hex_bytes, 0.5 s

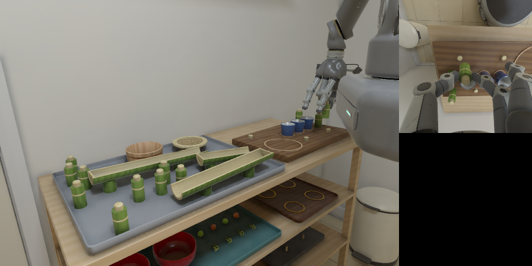R 498 213 1053, -7 100 2, -82 -4 -57, 24, tips 0 -25 176, 30 95 176, 0 22 177, -30 94 176. Base. Camera 355, -1 29 96, 100 4 0

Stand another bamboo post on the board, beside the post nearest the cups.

8927249CE7F47FB7ABF09800800800800800800800800800800800800800800800
